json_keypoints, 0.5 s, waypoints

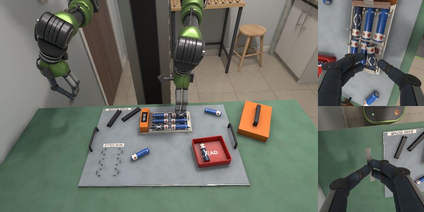R 414 -241 150, 0 9 -100, -1 100 9, 0, tips 0 -8 145, 12 6 146, -12 7 146. L 407 151 63, 32 -9 -94, -95 -9 -31, 24, tips 0 21 146, 12 -20 147, -12 -20 146. Base. Camera 923 120 574, -71 -6 -70, -3 100 -6
{"right": {"points": [414.3, -251.5, 269.9, 414.3, -251.0, 149.5, 414.2, -231.1, 151.3], "thumb": [0.0, -7.6, 145.0], "index": [11.5, 6.2, 146.2], "middle": [-11.5, 6.8, 146.3]}, "left": {"points": [369.3, 161.7, 176.1, 386.4, 149.0, 55.9, 428.1, 153.1, 69.6], "thumb": [0.0, 21.1, 145.7], "index": [11.5, -19.9, 146.6], "middle": [-11.5, -20.4, 146.3]}, "base": [0.0, 0.0, 0.000]}

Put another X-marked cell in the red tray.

{"right": {"points": [414.4, -251.5, 270.0, 414.4, -251.0, 149.6, 414.2, -231.1, 151.3], "thumb": [0.0, -0.7, 142.1], "index": [11.5, 0.7, 143.9], "middle": [-11.5, 1.2, 143.9]}, "left": {"points": [365.6, 167.9, 173.9, 384.3, 146.7, 55.2, 424.9, 158.4, 67.7], "thumb": [0.0, 21.1, 145.6], "index": [11.5, -20.0, 146.6], "middle": [-11.5, -20.5, 146.3]}, "base": [-0.1, 0.0, 0.000]}
